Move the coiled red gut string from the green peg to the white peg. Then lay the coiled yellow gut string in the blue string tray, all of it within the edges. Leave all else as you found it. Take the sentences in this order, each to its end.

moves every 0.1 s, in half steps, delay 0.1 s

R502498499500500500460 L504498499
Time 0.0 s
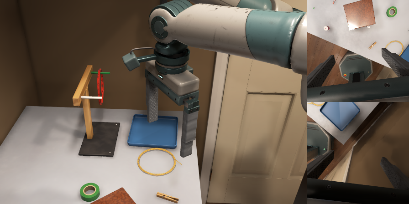C534 R522619559500600500450500586128e510546476 L510620393500600500450500586128e578546342

R492500492500494500460
R473504478500486500460
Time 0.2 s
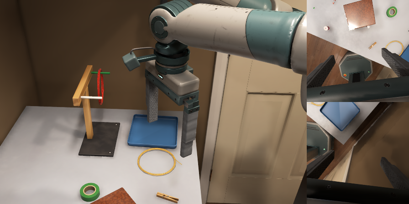C534 R522619559501600500450500586110e510546476 L510620393500600500450500586128e578546342

R446510462500476500460
R422516445500466500460
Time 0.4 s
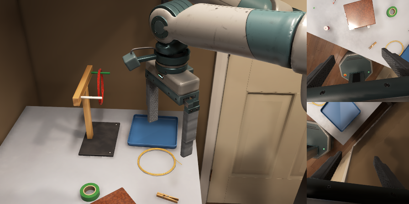C534 R520619558501600500446500584072e510547475 L510620393500600499450501586128e578546342

R406520434500458500471
R396522427499452502500
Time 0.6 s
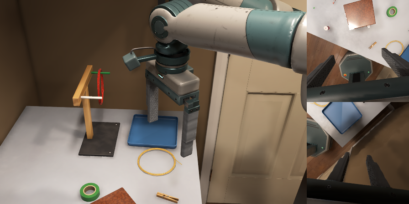C534 R513621554501600500439500579032e510548470 L510620393500600499450501586128e578546342

R394524427499450502500
R392524426499450502500e506520440
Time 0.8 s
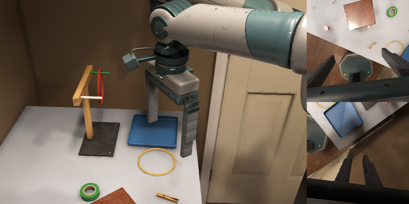C534 R505623548501600500429501570027e510550465 L510620393500600500450501586128e578546342

R390524426499450502500
R390524424499452502500
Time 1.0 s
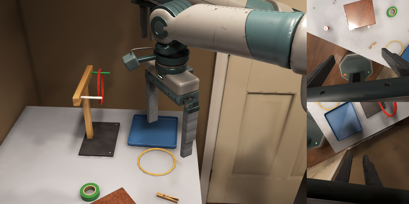C534 R496625542501600500420501560027e510552460 L510620393500600499450501586128e578546342

R390524424499452502500
R390524424499450502500
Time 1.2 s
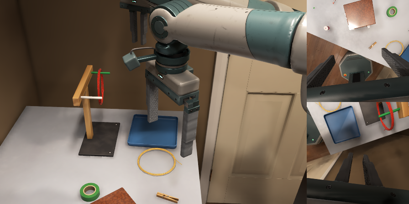C534 R487627536501600500412501548027e511553456 L510620393500600499450501586128e578546342

R390524426499450502500
R390524426499450502500
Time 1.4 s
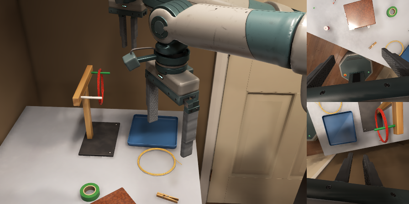C534 R478629530501600500407501536027e511555453 L510620393500600499450501586128e578546342

R392522426499452502500
R396522427499454504500
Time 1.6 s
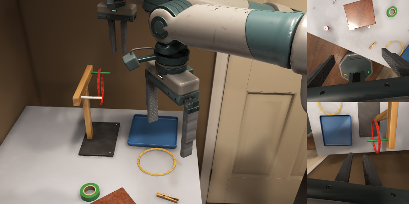C534 R469631524501600500403501523027e511558451 L510620393500600499450501586128e578546342

R406520434499458504500
R424516446499464504500
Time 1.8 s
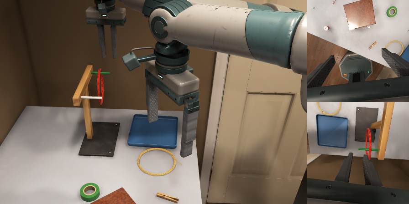C534 R461633519501600500401501510027e510560450 L510620393500600499450501586128e578546342

R448510463499476502500
R472504480499486502500
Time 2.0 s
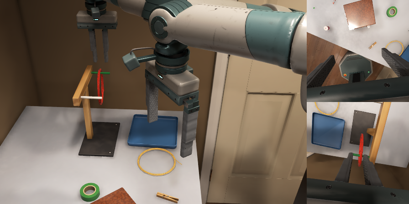C534 R454635514501600500400501500027e510562449 L510620393500600500450501586128e578546342

hold
hold
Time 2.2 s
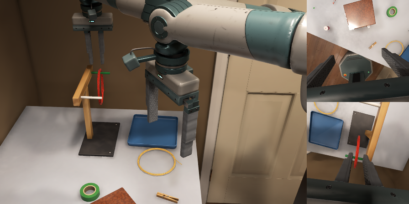C534 R452635513501600500400501497027e510563450 L510620393500600500450501586128e578546342

hold
hold
hold
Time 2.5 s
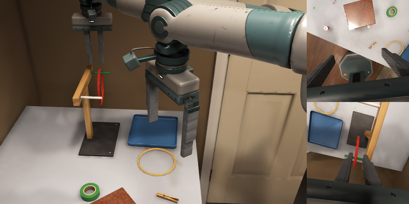C534 R452635513500600500400500496027e510563450 L510620393500600500450501586128e578546342

R504496499
R506494500
hold
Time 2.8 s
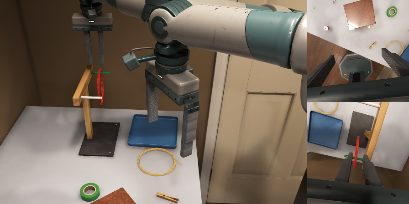C534 R452635513500600500400500496027e510563450 L510620393500600500450501586128e578546342

hold
hold
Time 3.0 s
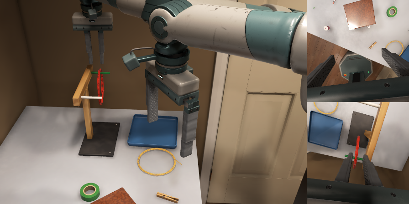C534 R452635513500600500400500496027e510563450 L510620393500600500450501586128e578546342

hold
R506520493
R507544490
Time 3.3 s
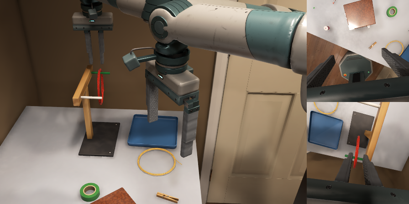C534 R452635513500600500400500496027e510563450 L510620393500600500450501586128e578546342

R506570487e492538492
R505580491
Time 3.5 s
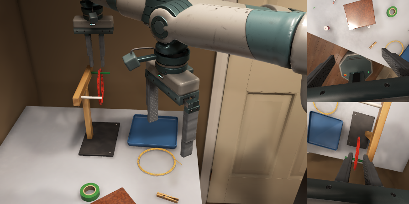C534 R453639512500600500400500496027e510564449 L510620393500600499450501586128e578546342

R504576495
R505562497
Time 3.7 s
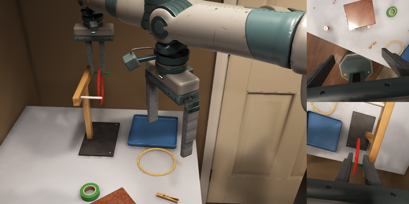C534 R453646511500600500400500496027e509567448 L510620393500600500450500586128e578546342

R504538499
hold
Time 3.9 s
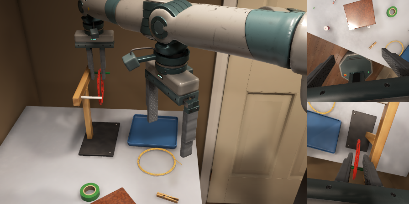C534 R453651511500600500400500496027e509570448 L510620393500600500450501586128e578546342

hold
R502498499
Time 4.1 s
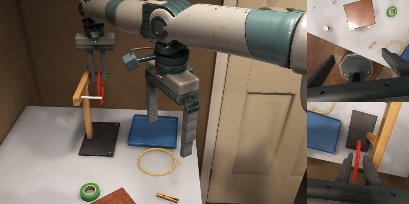C534 R453652511500600500400500496027e508571447 L510620393500600500450501586128e578546342

hold
hold
R502496499500502500473
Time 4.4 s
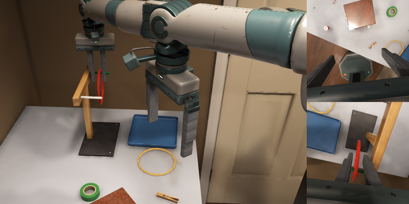C534 R453652511500600500400500496027e508571447 L510620393500600500450500586128e578546342

hold
R504496499
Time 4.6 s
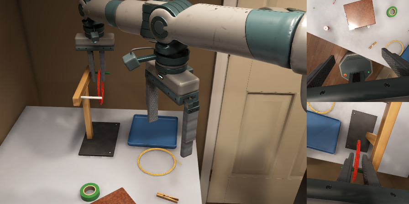C534 R453652511500600500400500497008e508571447 L510620393500600500450501586128e578546342

hold
Re498494508
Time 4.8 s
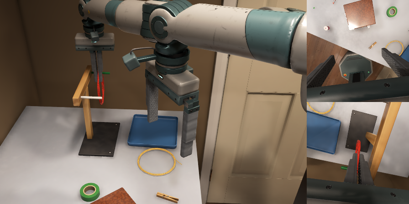C534 R453652511500600500400500497005e508571447 L510620393500600500450501586128e578546342

Re502466515
Re503444526
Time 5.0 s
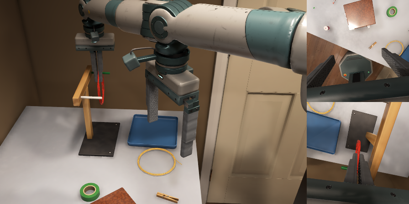C534 R453652511500600500400500497005e508571447 L510620393500600500450501586128e578546342

Re505432533
Re506434537
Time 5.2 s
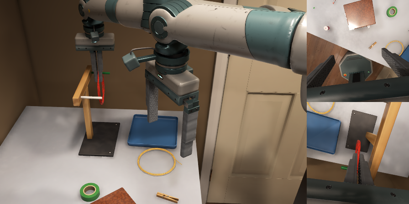C534 R453652511500600500400500497005e509567449 L510620393500600500450501586128e578546342

Re509432542
R507490498e510436538
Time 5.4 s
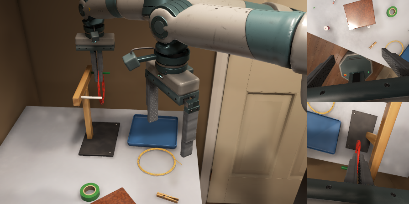C534 R453652511500600500400500497005e509561451 L510620393500600500450501586128e578546342

R518474497e514442523
R540460497
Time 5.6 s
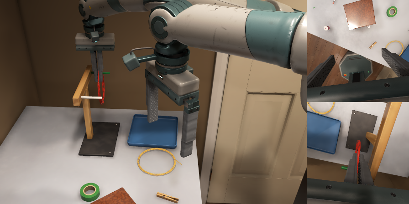C534 R453652511500600500400500497005e510555455 L510620393500600500450501586128e578546342

R572458495
R594464483500502500500
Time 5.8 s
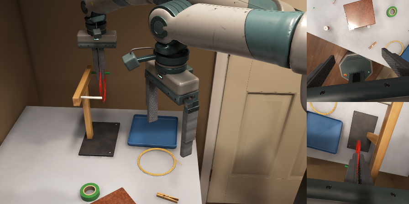C534 R456649511500600500400500497005e512550456 L510620393500600499450501586128e578546342

R601476460501506498500
R583484432501508498500
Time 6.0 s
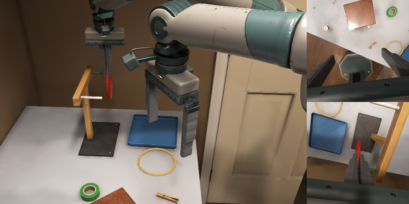C534 R463647510499600500400499498005e515545453 L510620393500600500450501586128e578546342

R550492402501508498500
R523496382501506498500e542506410
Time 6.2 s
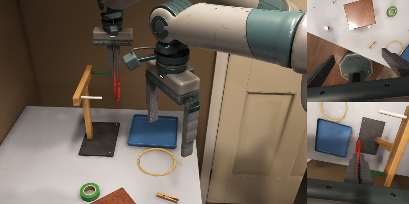C534 R470645505499600500400499500005e519542447 L510620393500600499450501586128e578546342

R505498371501506498500
R497498368500506500500
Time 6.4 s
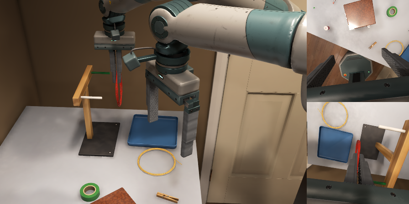C534 R471645495500600500400500502005e523542440 L510620393500600500450501586128e578546342

R492496371498506499500
R489496383
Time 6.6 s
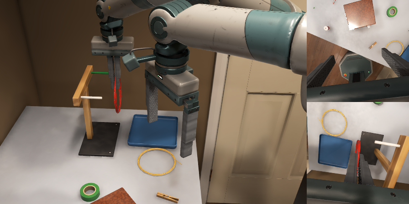C534 R470645485500600501400500503005e527543432 L510620393500600500450501586128e578546342

R488496403
R489498428
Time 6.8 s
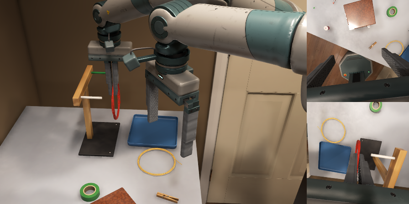C534 R469645475500600500400500505005e530544426 L510620393500600500450501586128e578546342

R493498457
hold
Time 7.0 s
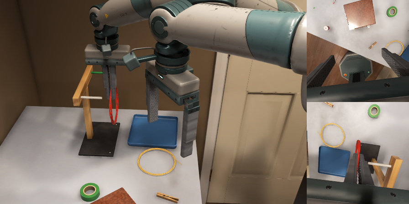C534 R468645470500600500400500505005e532546423 L510620393500600500450501586128e578546342

hold
hold
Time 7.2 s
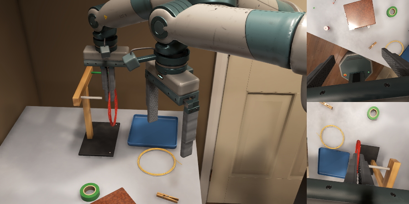C534 R468645468500600500400500505005e532546422 L510620393500600500450501586128e578546342

hold
R485498500
R465500501
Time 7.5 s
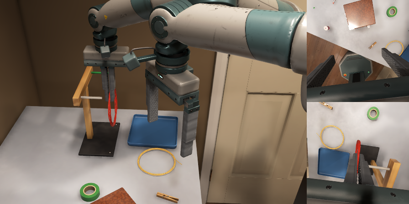C534 R468645468500600500400500505005e532546422 L510620393500600499450501586128e578546342

R439504502e460528532
R424510504e451536540
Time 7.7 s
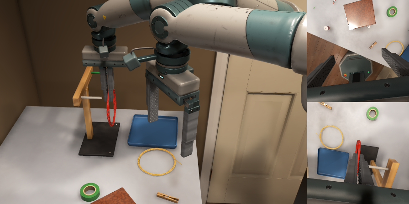C534 R466645468500600500400500505005e531547423 L510620393500600500450500586128e578546342

R428518505e452542539
R441528504e458544532
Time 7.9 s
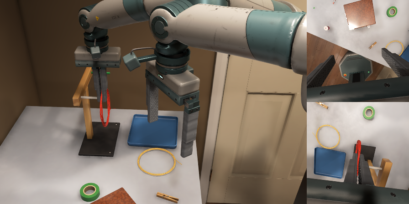C534 R460646468501600500400501505005e528549426 L510620393500600500450500586128e578546342

R464530502e469536521
R484530500
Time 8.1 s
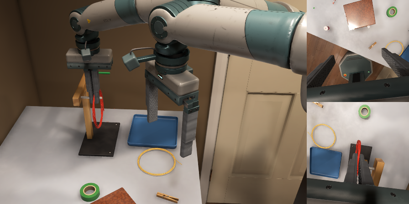C534 R454648469501600500400501505005e524552428 L510620393500600500450501586128e578546342

R496518499
hold
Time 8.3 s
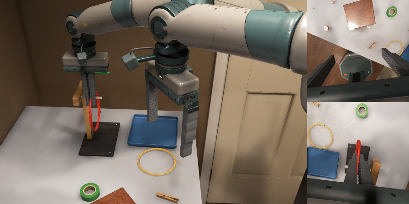C534 R452651469501600500400501505005e523554429 L510620393500600500450501586128e578546342

R502502501
hold
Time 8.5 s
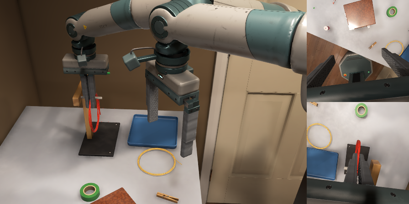C534 R452652469500600500400500505005e522555429 L510620393500600500450500586128e578546342

hold
hold
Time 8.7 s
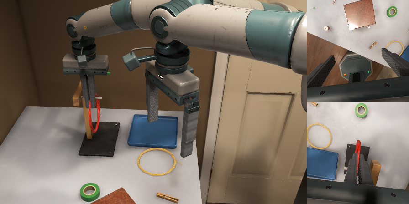C534 R452652469500600500400500505005e522555430 L510620393500600500450500586128e578546342

hold
R504498499
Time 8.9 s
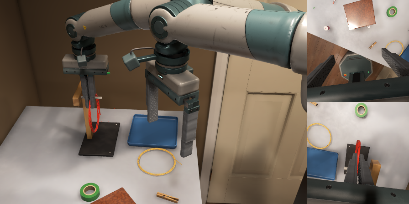C534 R452653469500600500400500505005e522555430 L510620393500600500450501586128e578546342

hold
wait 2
R504498499500502500521
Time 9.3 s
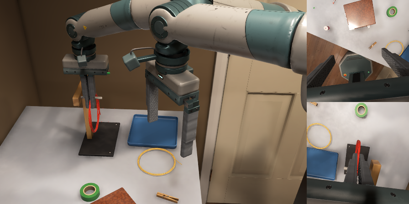C534 R452653469500600500400500505005e522555430 L510620393500600500450501586128e578546342

hold
hold
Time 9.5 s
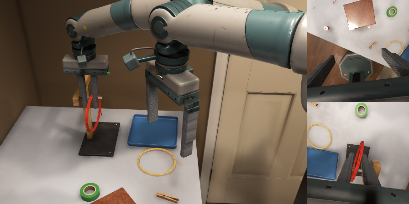C534 R452653469500600500400500505026e522555429 L510620393500600500450501586128e578546342

hold
R502494499
